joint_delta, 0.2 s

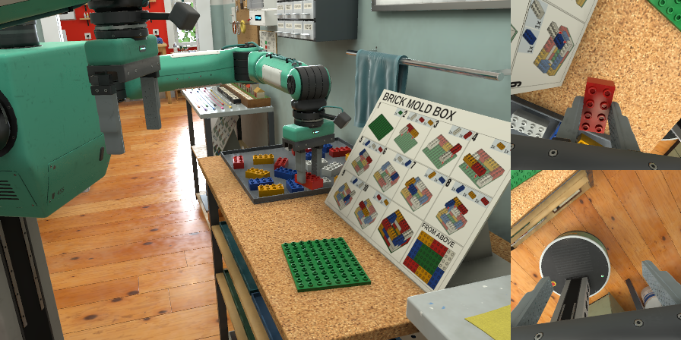R joints 128 58 -94 128 -57 100 -108, 382 -240 306, 0 0 -100, 0 -100 0, 110. L joints 91 40 -91 102 90 -90 15, 581 178 93, -1 1 -100, -74 -68 0, 30. Torso joints 547. Base. Camera 649 -786 451, -18 92 -33, 98 18 -5

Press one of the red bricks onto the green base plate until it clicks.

R499501500501499499500500 L496421505436499497454491 B500500500
